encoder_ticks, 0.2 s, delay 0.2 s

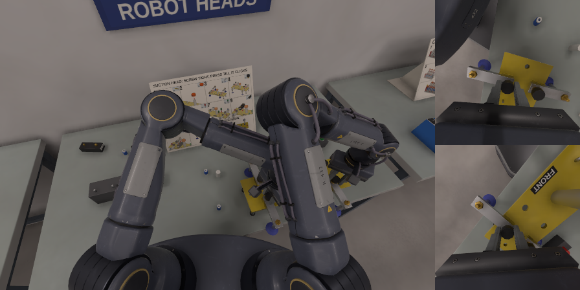R joints -26 64 -93 111 63 63 124, 370 -403 964, 0 0 -100, 45 89 0, 26. L joints -19 74 56 96 -70 76 -140, 302 -163 964, 0 0 -100, 89 45 0, 26. Torso joints 592. Base. Head 1 54. Camera 47 1 1596, 59 2 -81, 3 -100 0
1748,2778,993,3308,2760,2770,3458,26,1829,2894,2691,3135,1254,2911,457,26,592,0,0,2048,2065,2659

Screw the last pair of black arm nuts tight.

1749,2801,976,3307,2778,2793,3782,0,1835,2904,2705,3132,1244,2924,275,0,590,0,0,2048,2065,2659
